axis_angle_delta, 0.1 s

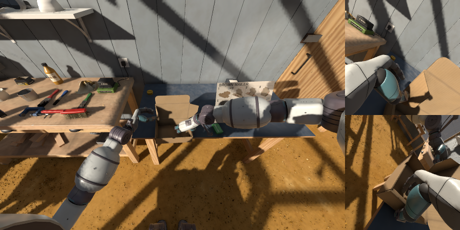R 600 -96 829, 35 -8 -93, -5 99 -11, 59, tips 21 17 153, 28 97 154, 6 96 155. L 657 132 935, 42 -83 -38, -89 -45 -1, 39, tips 21 -29 153, 29 -88 154, 6 -88 155. Base. Head 0 49. Camera 138 0 1518, 66 0 -75, 0 -100 0

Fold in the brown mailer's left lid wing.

right position: 0.1 -0.5 -1.5; rotation: -0.99 0.07 -0.08 2.3; gripper: 5.8; thumb: 0.0 0.2 0.0; index: 0.2 0.4 0.1; middle: 0.0 -0.1 0.0
left position: 0.5 -2.3 -0.1; rotation: 0.00 0.00 -1.00 9.0; gripper: 4.0; thumb: 0.1 0.1 0.0
base: 0.0 0.0 0.0
head: 0.1 -0.1
